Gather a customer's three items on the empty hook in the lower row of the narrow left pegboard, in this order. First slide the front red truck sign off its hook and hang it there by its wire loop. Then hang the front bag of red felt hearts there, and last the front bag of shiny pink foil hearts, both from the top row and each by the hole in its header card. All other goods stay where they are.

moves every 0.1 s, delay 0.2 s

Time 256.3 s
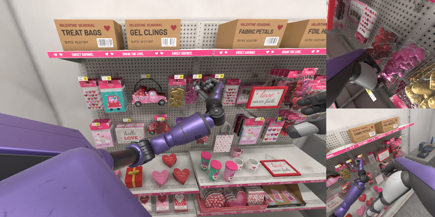C526 R589540320450565557576501565168t526481716i537682718m507683719r478684713l451681680e683551195 L562561483445458572419506441000t526434716i529406718m512421610r482425598l461426589e467632379

hold
hold
hold
hold
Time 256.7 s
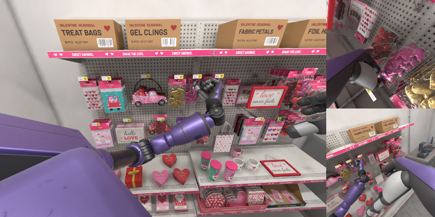C526 R589540320450565557576501565168t526481716i537682718m507683719r478684713l451681680e683551195 L562561483445458572419506441000t526434716i529406718m512421610r482425598l461426589e467632379

hold
hold
hold
hold
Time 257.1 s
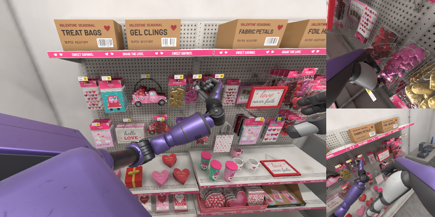C526 R589540320450565557576501565168t526481716i537682718m507683719r478684713l451681680e683551195 L562561483445458572419506441000t526434716i529407718m512421610r482425598l461426589e467632379

hold
hold
hold
hold
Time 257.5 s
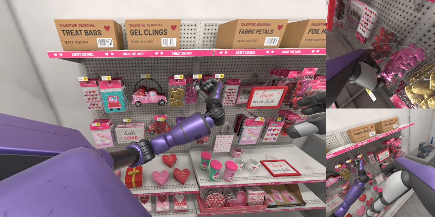C526 R589540320450565557576501565168t526481716i537682718m507683719r478684713l451681680e683551195 L562561483445458572419506441000t526434716i529407718m512421610r482425598l461426589e467632379

hold
hold
hold
hold
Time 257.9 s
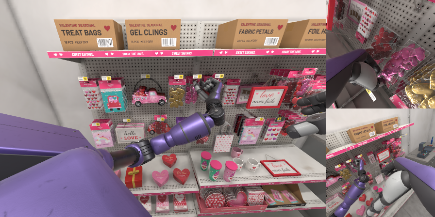C526 R589540320450565557576501565168t526481716i537682718m507683719r478684713l451681680e683551195 L562561483445458572419506441000t526434716i529406718m512421610r482425598l461426589e467632379

hold
hold
hold
hold
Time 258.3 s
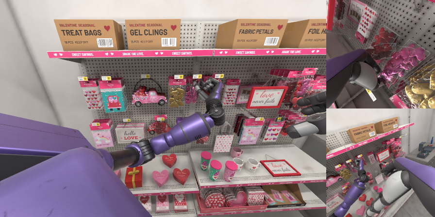C526 R589540320450565557576501565168t526481716i537682718m507683719r478684713l451681680e683551195 L562561483445458572419506441000t526434716i529406718m512421610r482425598l461426589e467632379

hold
hold
hold
hold
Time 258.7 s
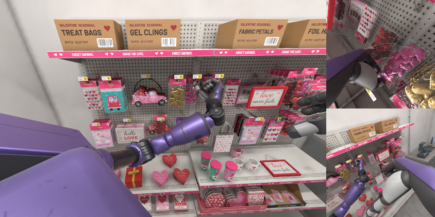C526 R589540320450565557576501565168t526481716i537682718m507683719r478684713l451681680e683551195 L562561483445458572419506441000t526434716i529406718m512421610r482425598l461426589e467632379

hold
hold
hold
hold
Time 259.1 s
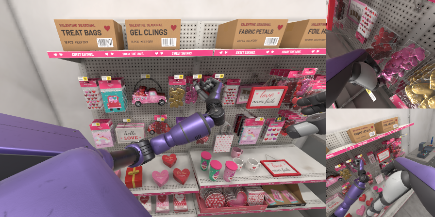C526 R589540320450565557576501565168t526481716i537682718m507683719r478684713l451681680e683551195 L562561483445458572419506441000t526434716i529406718m512421610r482425598l461426589e467632379

hold
hold
hold
hold
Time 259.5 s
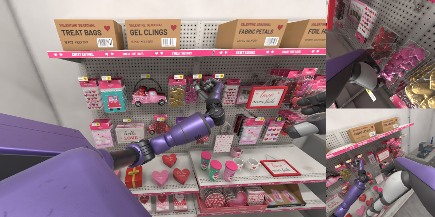C526 R589540320450565557576501565168t526481716i537682718m507683719r478684713l451681680e683551195 L562561483445458572419506441000t526434716i529406718m512421610r482425598l461426589e467632379

hold
hold
hold
hold
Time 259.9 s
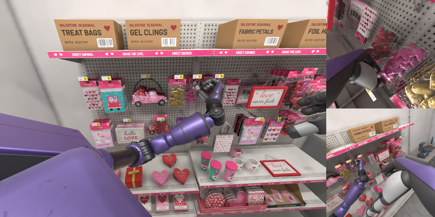C526 R589540320450565557576501565168t526481716i537682718m507683719r478684713l451681680e683551195 L562561483445458572419506441000t526434716i529406718m512421610r482425598l461426589e467632379

hold
hold
hold
hold
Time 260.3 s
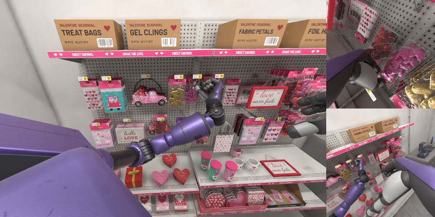C526 R589540320450565557576501565168t526481716i537682718m507683719r478684713l451681680e683551195 L562561483445458572419506441000t526434716i529406718m512421610r482425598l461426589e467632379

hold
hold
hold
hold
